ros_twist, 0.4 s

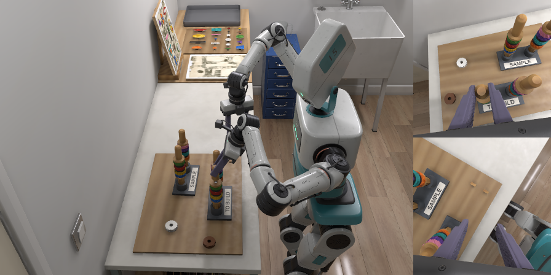R 380 -98 236, 0 0 -100, -94 -35 0, 59. L 462 152 252, 47 -4 -88, -8 -100 0, 26. Base. Camera 386 1319 1335, 7 -78 -62, -100 -6 -4

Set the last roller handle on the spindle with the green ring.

right_twist: {linear: {x: 0.000, y: 0.000, z: 0.000}, angular: {x: 0.00, y: 0.00, z: 0.00}}
right_gripper: {position: 0.059}
left_twist: {linear: {x: 0.003, y: 0.002, z: -0.015}, angular: {x: 0.00, y: 0.00, z: 0.00}}
left_gripper: {position: 0.000}
cmd_vel: {linear: {x: 0.000, y: 0.000}, angular: {z: 0.000}}
